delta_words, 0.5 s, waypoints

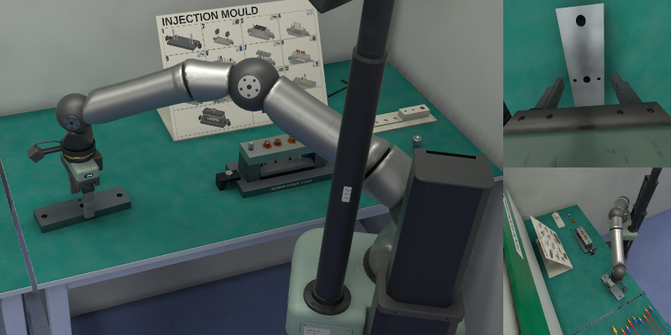R -286 1138 1339, 0 100 0, -48 0 88, 78. Base. Camera 1173, 4 61 79, 100 -7 0

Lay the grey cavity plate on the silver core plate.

R down 21 tipaway 0
